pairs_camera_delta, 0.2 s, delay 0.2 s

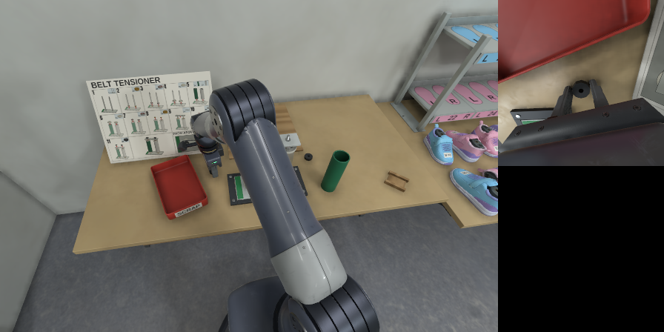R -133 15 906, 0 63 78, -39 -72 58, 36. Base. Head -8 51. Camera 729, 0 -63 -78

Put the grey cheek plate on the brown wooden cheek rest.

position x=+0 y=-6 z=-8 grip=+8 | base forward=+0 left=+0 turn_left=+0.0 | head pan=-0.1 tilt=-0.1
